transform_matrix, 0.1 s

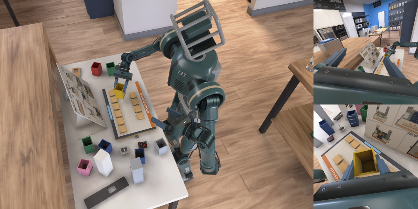R 403 -224 130, 45 62 -64, 81 -58 0, 53. L 305 288 507, 58 -81 -7, -76 -50 -43, 110. Base. Camera 538 868 1411, -20 -57 -80, -95 31 2
right matrix: 0.376 0.812 0.447 0.403 0.518 -0.584 0.625 -0.224 0.768 -0.003 -0.640 0.130; gripper: 0.053
left matrix: -0.312 -0.756 0.575 0.305 -0.298 -0.497 -0.815 0.288 0.902 -0.425 -0.070 0.507; gripper: 0.110
base: 0.000 0.000 0.000

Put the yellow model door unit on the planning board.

right matrix: 0.284 0.897 0.338 0.416 0.573 -0.441 0.691 -0.193 0.769 -0.003 -0.639 0.130; gripper: 0.044
